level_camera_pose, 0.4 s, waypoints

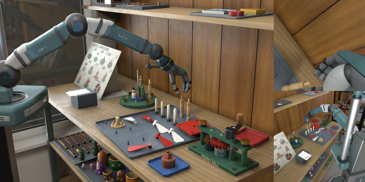R 194 496 1497, 18 96 -19, 84 -5 55, 25, tips 15 27 124, 24 67 125, 7 67 126. Base. Camera 637, -1 31 95, 100 3 0
R548624624518596481584495555025t500500500i500500500m500500500 B500500500

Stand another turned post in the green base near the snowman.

R549634624518597481583495555025i500499500
